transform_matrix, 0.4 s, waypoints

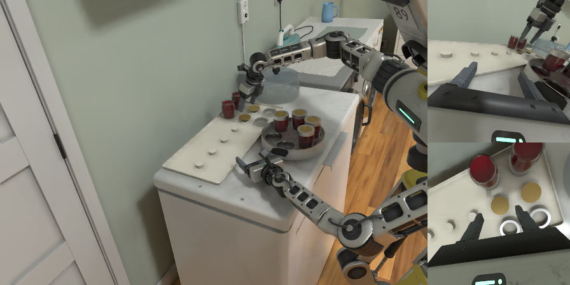R 456 -580 934, 24 -23 -94, -69 -72 0, 70. L 477 -261 897, 37 -93 -9, -93 -37 0, 90. Base. Camera 566 759 1619, 3 -84 -54, -99 3 -10
right matrix: 0.683 -0.690 0.240 0.456 -0.651 -0.724 -0.230 -0.580 0.333 0.001 -0.943 0.934; gripper: 0.070
left matrix: 0.035 -0.929 0.368 0.477 -0.083 -0.370 -0.925 -0.261 0.996 0.002 -0.090 0.897; gripper: 0.090
base: 0.000 0.000 0.000

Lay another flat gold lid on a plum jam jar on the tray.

right matrix: 0.700 -0.655 0.285 0.466 -0.607 -0.756 -0.245 -0.593 0.375 -0.002 -0.927 0.897
left matrix: 0.035 -0.929 0.367 0.477 -0.082 -0.369 -0.926 -0.261 0.996 0.002 -0.089 0.897
